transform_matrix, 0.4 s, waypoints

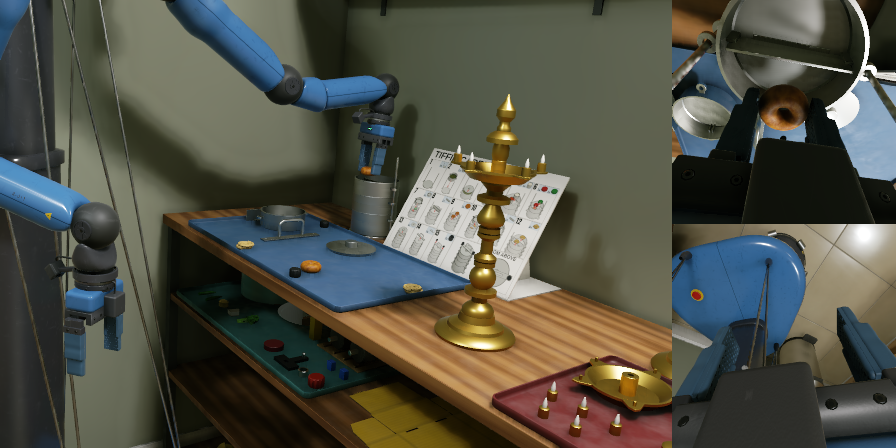R 190 -216 799, 0 0 -100, 0 -100 0, 94. L 467 656 1029, -8 -10 -99, 76 -65 0, 45. Base. Camera 785 -1124 1308, -21 95 -24, 97 24 8
right matrix: 1.000 0.000 -0.003 0.190 0.000 -1.000 -0.004 -0.216 -0.003 0.004 -1.000 0.799; gripper: 0.094
left matrix: 0.647 0.759 -0.079 0.467 0.752 -0.652 -0.099 0.656 -0.126 0.005 -0.992 1.029; gripper: 0.045
base: 0.000 0.000 0.000

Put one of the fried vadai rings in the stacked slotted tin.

left matrix: 0.648 0.757 -0.078 0.467 0.751 -0.653 -0.097 0.655 -0.124 0.005 -0.992 1.022; gripper: 0.044
